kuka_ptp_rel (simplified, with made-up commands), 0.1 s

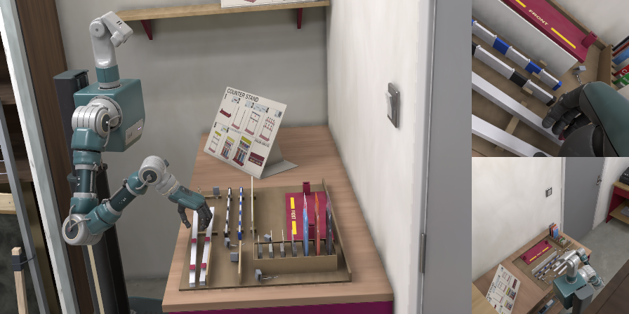R joints -2 28 16 132 42 -94 -2, 413 -248 70, 0 4 -100, 96 26 1, 29, tips 15 25 124, 21 69 125, 4 69 125, -12 70 122, -28 72 109. Torso joints 665. Base. Camera 1059 -1730 903, -30 88 -36, 95 29 -8

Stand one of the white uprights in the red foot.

PTP_REL {A1 1.86, A2 0.59, A3 -0.46, A4 -2.14, A5 0.23, A6 0.15, A7 -0.26}
GRIP(29.6)
